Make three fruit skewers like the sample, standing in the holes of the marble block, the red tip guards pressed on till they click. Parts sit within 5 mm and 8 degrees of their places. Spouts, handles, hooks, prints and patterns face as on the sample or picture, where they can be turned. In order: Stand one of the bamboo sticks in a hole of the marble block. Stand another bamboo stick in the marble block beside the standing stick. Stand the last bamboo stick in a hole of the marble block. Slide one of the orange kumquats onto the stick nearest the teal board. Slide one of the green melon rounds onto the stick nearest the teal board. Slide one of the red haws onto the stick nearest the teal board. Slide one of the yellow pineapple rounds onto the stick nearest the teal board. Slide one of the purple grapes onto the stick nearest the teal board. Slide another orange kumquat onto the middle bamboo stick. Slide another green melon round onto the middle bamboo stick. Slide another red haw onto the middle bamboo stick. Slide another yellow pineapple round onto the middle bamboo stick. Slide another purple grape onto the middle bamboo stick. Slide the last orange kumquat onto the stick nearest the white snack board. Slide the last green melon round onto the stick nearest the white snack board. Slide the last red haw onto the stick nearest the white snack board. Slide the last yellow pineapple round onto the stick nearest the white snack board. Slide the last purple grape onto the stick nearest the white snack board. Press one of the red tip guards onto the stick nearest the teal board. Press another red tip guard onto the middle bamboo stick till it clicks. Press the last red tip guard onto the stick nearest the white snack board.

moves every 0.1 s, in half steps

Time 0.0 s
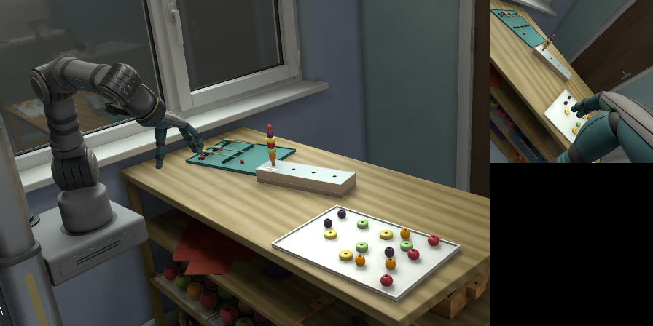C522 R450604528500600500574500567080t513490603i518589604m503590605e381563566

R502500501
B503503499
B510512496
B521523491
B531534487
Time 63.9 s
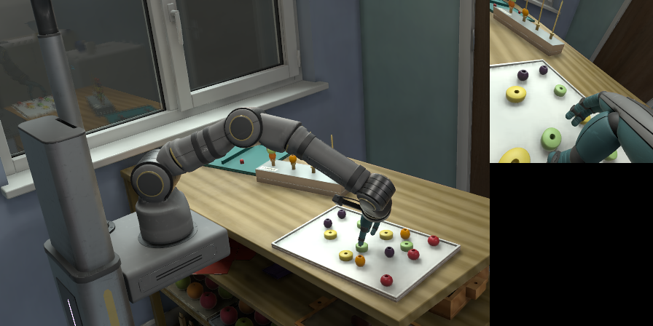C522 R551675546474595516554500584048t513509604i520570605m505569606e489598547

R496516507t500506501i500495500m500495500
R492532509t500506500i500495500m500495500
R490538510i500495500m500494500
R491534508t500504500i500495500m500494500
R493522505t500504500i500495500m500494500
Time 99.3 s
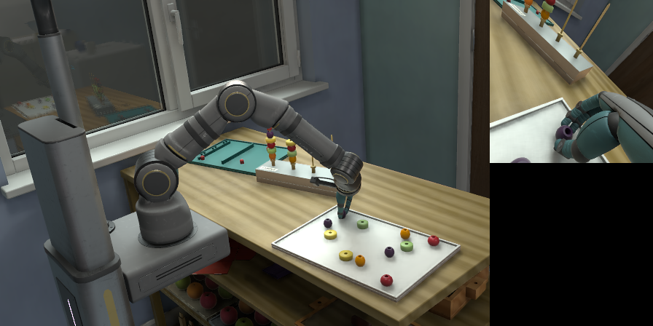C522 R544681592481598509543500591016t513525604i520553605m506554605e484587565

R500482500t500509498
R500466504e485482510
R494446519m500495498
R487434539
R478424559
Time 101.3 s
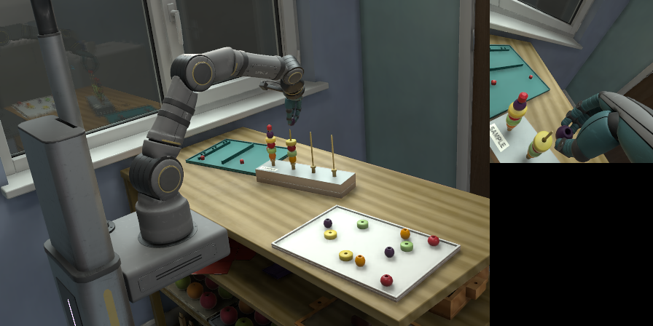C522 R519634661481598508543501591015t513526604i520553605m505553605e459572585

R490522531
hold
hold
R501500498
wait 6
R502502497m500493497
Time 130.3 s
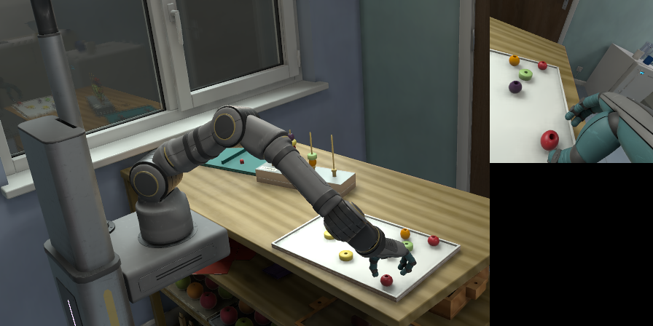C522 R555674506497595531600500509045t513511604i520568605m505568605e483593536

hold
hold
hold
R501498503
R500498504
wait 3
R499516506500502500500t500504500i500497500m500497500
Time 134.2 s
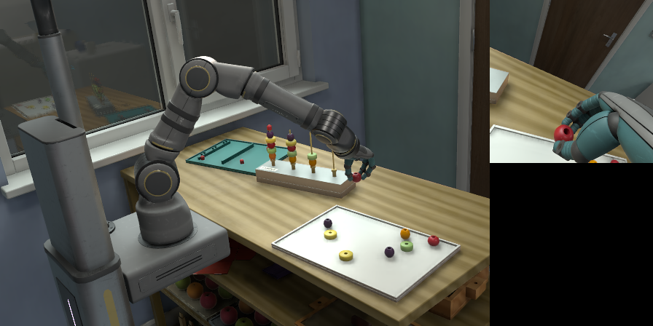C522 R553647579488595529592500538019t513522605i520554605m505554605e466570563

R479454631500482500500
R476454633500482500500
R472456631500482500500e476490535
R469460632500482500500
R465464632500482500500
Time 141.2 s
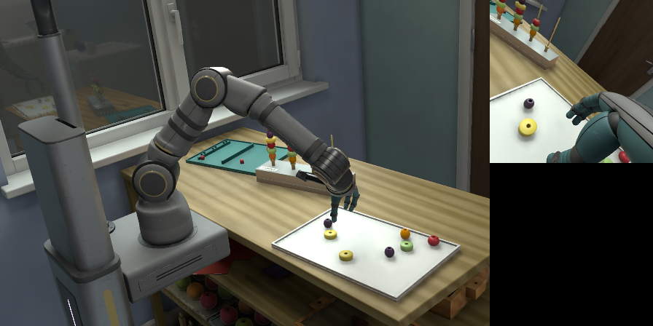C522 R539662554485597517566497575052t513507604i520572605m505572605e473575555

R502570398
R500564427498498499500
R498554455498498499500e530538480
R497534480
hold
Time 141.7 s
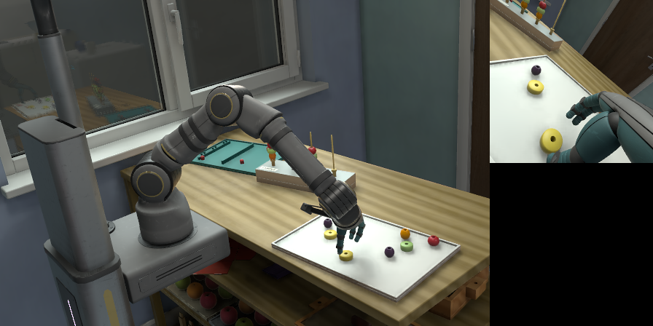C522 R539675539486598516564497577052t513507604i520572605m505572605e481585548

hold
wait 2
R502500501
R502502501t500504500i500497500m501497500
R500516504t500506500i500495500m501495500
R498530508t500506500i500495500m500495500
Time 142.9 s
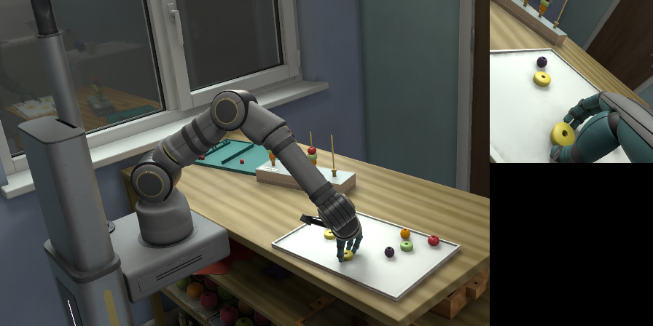C522 R538682540486598516564497576032t513517604i520562605m505561605e483587547

Rt500504500i500496500m500494500
Rt500501500i500496500m500494500
Ri500500501m500499500
Rt500506499i500498500m500498499
Rt501512498i499496499m500496498
R500500500t501515497i499494498m499494497
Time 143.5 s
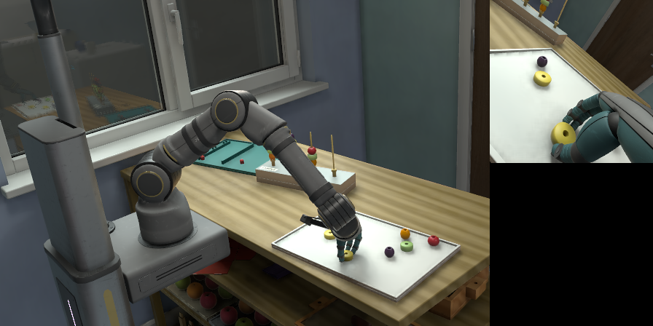C522 R538682540486598516564497576027t513519604i520559606m506558605e483588547

R500498500t501513497i499494498m499493497
R500484500t501514497i499493499m500492498
R500468504t500513497
R502452522
R503444543i500493498
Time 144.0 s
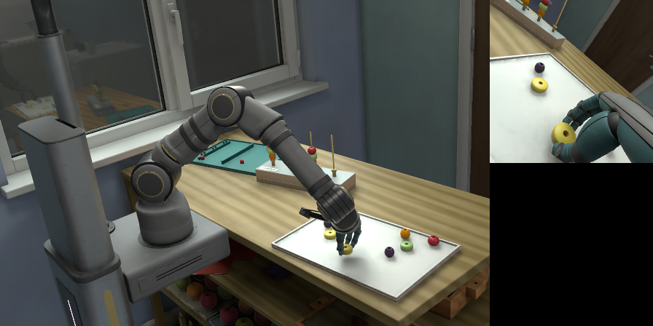C522 R538678541486598516564497576025t513520604i520558606m506557605e481585548

R506440570
R509440590
R511440607
R511442614
R511442619
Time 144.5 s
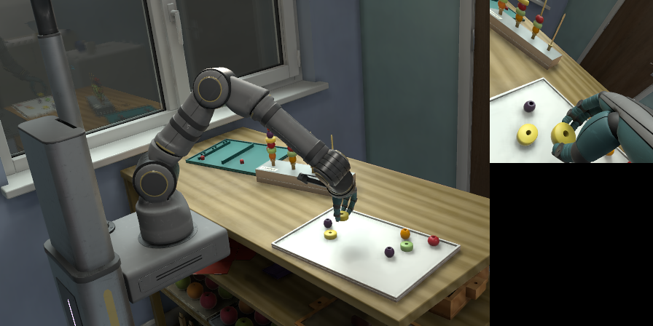C522 R540664562486598516564497576025t513519604i521557605m506557605e474576557

R512442621
R511440623
R509442622
R505442622
R500444622t502514497i499495499
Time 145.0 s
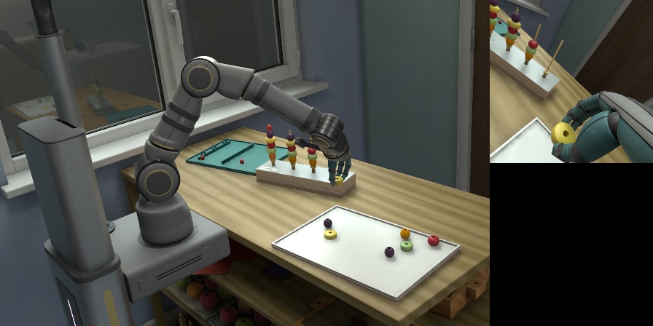C522 R542652588486598516564497576025t513519604i521557605m506557605e466570565

R498444623501500498500
R495444623
R489446625
R485448625
R483454624
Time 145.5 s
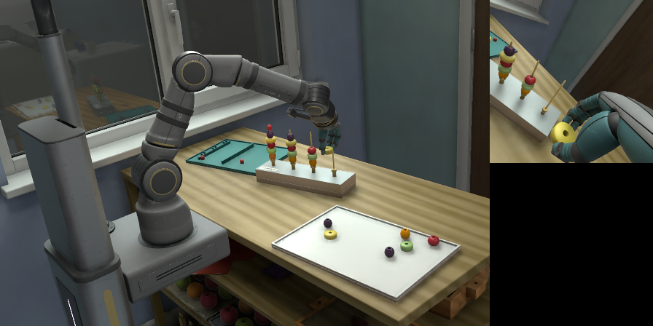C522 R540640615486598516564497576025t514520605i520558605m506557605e460568571

R480458624
R479464628
R477472627
R477486622e498514549
R481498611
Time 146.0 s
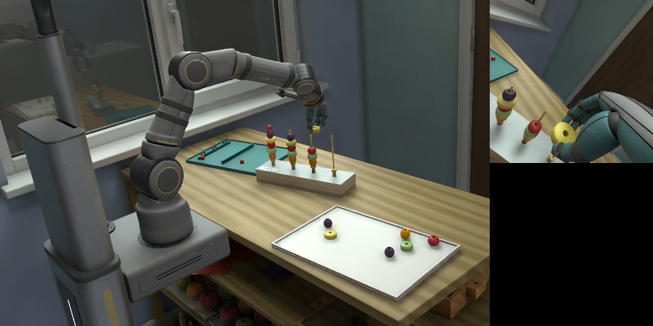C522 R535634642486598516564497576025t514520605i520558605m506557605e458569579

R485510588
R492516562
R495512534
R499506513
hold
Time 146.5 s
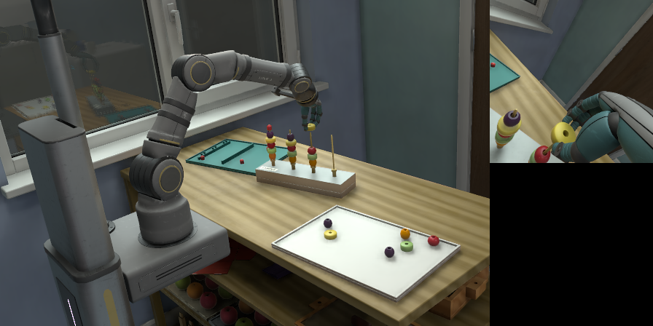C522 R533637653487598516564496576025t514520605i520558605m506557605e459572585

hold
R501504498
R503510499
R503514499
R503516499
R501518498
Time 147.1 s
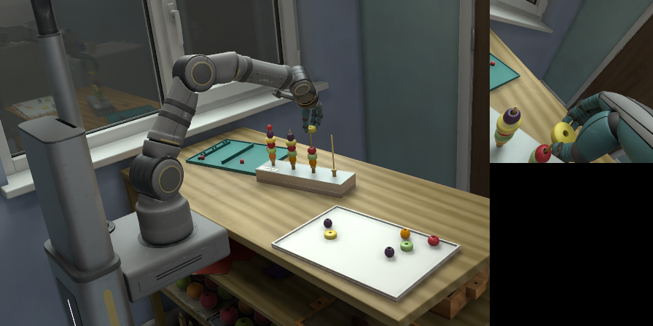C522 R533639653487598516564496576025t514520605i520558605m506557605e460573585

R501524498
R501532498
R501544498
R501552498
R501554498
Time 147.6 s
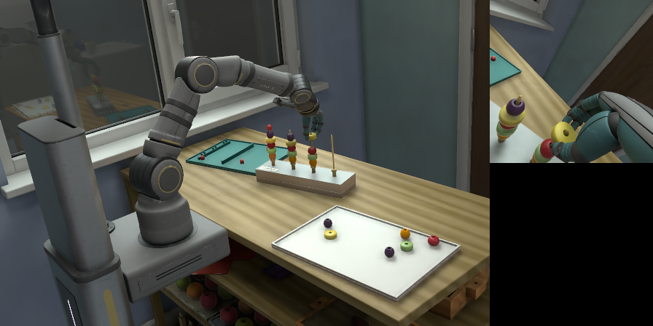C522 R533645652487598516564496576025t514520605i520558605m506557605e461574586

R500548500
R501540498
R500526500
Rt500514496
hold
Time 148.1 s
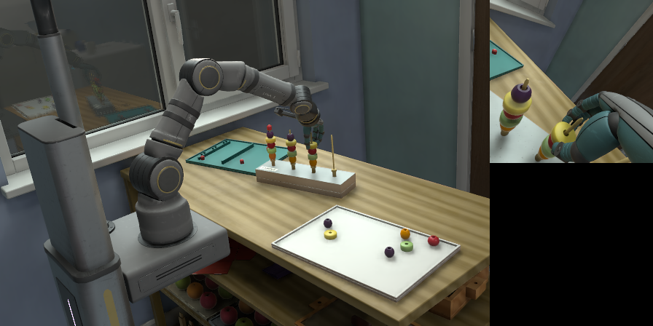C522 R533652652487598516564496576025t514520604i520558605m506557605e463575586

hold
R500502500t500507499i499497500m500496499
R500500500t500500501i500499500m500499500
R500498500t500499500i500501500m500501500
R501494498t500499500i500502500m500502500
R503482495t500499500i500503500m500503500
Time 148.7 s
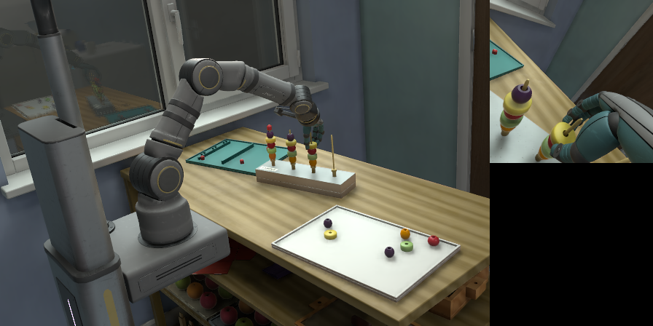C522 R533651652487598516564496576029t514517605i520560606m506559606e463575586

R506466490t500498500i500503500m500503500
R508448477t500493500i500507500m500508500
R508438461t499495500
R507436435
R506440412m499501500
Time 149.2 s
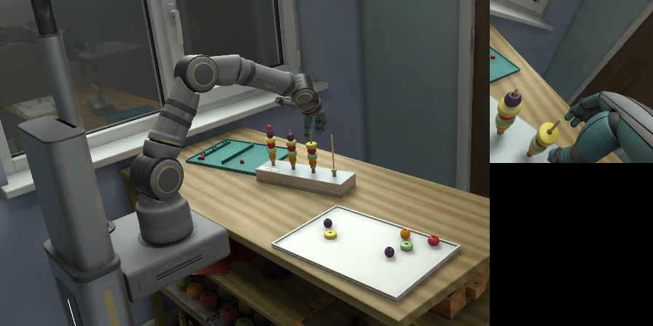C522 R534641647487598516564496576042t513512605i520567606m506567606e460572583

R504464390499500502500
R502494377
R500528374
R502548375497500501500
R501562379
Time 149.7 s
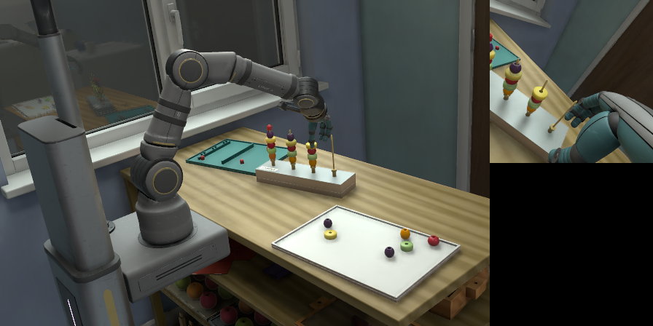C522 R535641622486598516565497576043t513512605i520567606m505567606e457567572

R501568384496500503500
R500574385
R501576388
R500580390499500502500e538518485
R501580393
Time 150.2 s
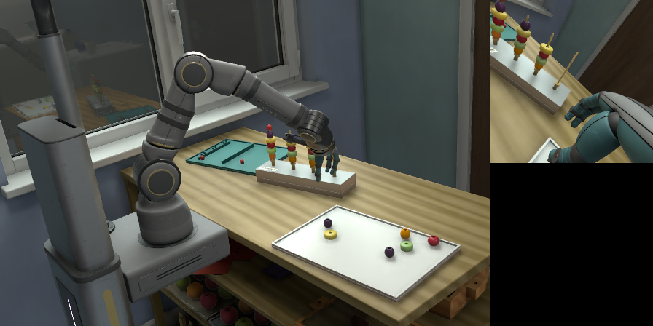C522 R535656597485598515565498576043t513512605i520567606m505567606e462568567

R499582403499500502500
R498578414497500501500
R495570440
R496556463497500501500
R497534485
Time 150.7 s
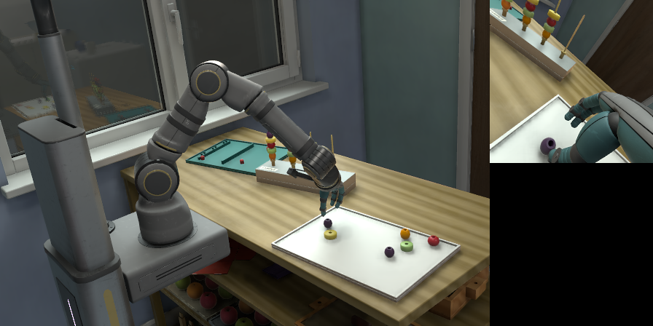C522 R535672580485598514564499576043t513512605i520567606m505567606e471574564

R498516495
hold
hold
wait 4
R501498503
hold
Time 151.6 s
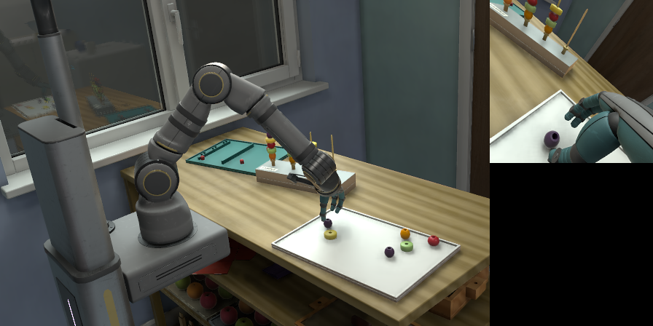C522 R534674580484598513565500576043t513512605i520567606m505567606e472575564

hold
hold
hold
R497516501t500506500i500495500m500494500
R495532504
R493542505i500494500m500494500
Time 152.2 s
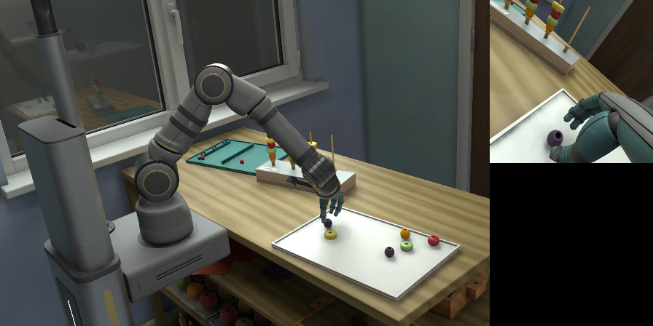C522 R534677580484598513564500576034t513516605i520563606m505562606e473575564

R495536504t500505500i500494500m500494500
R496524503t500505500i500494500m500494500
Rt500505500i500494500m500494500
R499504502t500505500i500493500m500494500
Rt500505500i500493500m500494500
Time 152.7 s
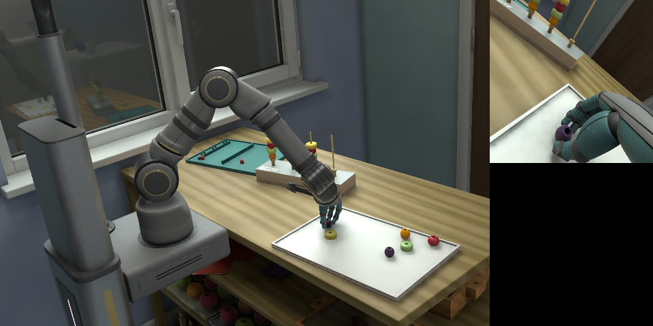C522 R533681581484598513565500576019t513522605i521554606m505554606e475577564

Rt500503499i500493499
Rt500504499i499498499m500498499
Rt500510497i499497498m500496497
Rt501516496i498495498m500494497
Rt501516495i499494498m500494497
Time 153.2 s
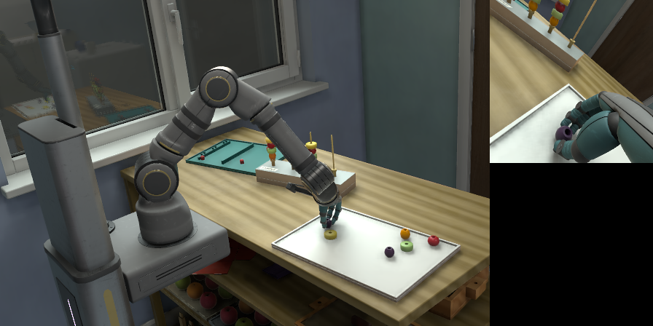C522 R533681581484598513565500576016t513524604i520552605m505552605e475577564

R501498498i499493498m500493497
R500486500t501513496
R501468503
R500450516
R501440535
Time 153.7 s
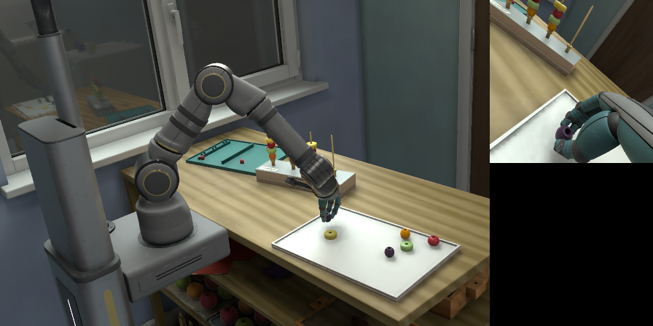C522 R533676582484598513565500576015t513524604i520552605m505552605e473575564

R502432558
R502428574
R500422590
R500420598
R501420604502500501500
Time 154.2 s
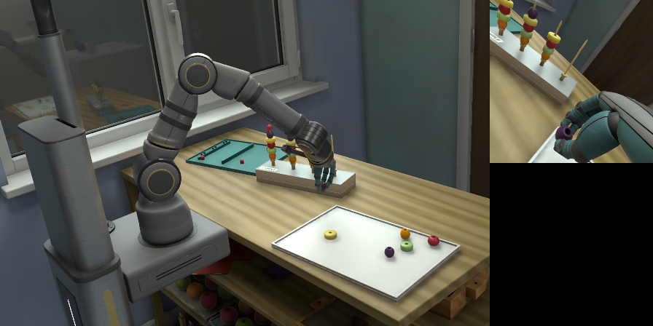C522 R533660599484598513565500576015t513524604i520552605m505552605e464569568

R500422606
R502422607
R501422608
R501424608
R500428610
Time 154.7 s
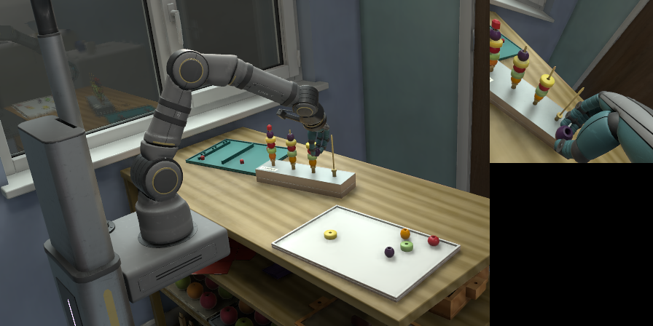C522 R533643622484598513565500576015t513524604i520552605m505552605e458567573

R501434613
R501440617
R500460615
R499478607
R501500583
